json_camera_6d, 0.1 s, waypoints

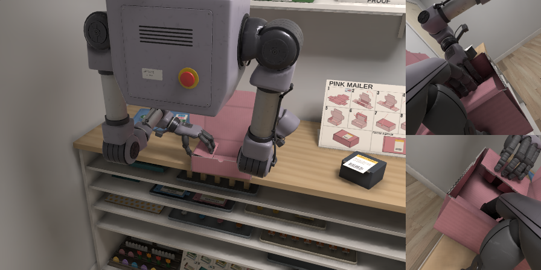R 197 126 1367, 0 91 41, -96 -12 26, 70, tips 15 5 125, 24 89 126, 5 89 125, -15 89 121, -37 90 109. L -8 70 1388, 39 86 34, -90 26 36, 67, tips 15 -9 124, 24 -91 125, 5 -92 125, -14 -86 122, -36 -85 110. Base. Camera 1593, 1 -90 -44
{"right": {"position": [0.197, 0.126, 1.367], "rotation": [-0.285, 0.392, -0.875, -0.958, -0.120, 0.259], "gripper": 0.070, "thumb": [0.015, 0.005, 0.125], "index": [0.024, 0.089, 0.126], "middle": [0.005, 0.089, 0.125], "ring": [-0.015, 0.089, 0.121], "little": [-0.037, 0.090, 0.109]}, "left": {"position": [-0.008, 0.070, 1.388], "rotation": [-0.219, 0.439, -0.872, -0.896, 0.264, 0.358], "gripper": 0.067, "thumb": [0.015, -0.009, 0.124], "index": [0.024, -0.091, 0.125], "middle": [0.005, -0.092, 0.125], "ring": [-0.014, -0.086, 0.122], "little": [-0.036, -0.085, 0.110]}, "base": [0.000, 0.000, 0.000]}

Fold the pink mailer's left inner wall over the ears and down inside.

{"right": {"position": [0.195, 0.138, 1.366], "rotation": [-0.285, 0.372, -0.883, -0.958, -0.092, 0.271], "gripper": 0.074, "thumb": [0.015, 0.005, 0.125], "index": [0.024, 0.089, 0.125], "middle": [0.005, 0.098, 0.128], "ring": [-0.015, 0.089, 0.121], "little": [-0.037, 0.090, 0.109]}, "left": {"position": [-0.012, 0.083, 1.392], "rotation": [-0.228, 0.425, -0.876, -0.942, 0.132, 0.309], "gripper": 0.049, "thumb": [0.015, -0.014, 0.124], "index": [0.024, -0.086, 0.126], "middle": [0.005, -0.089, 0.126], "ring": [-0.014, -0.086, 0.122], "little": [-0.036, -0.085, 0.110]}, "base": [-0.001, 0.001, 0.000]}
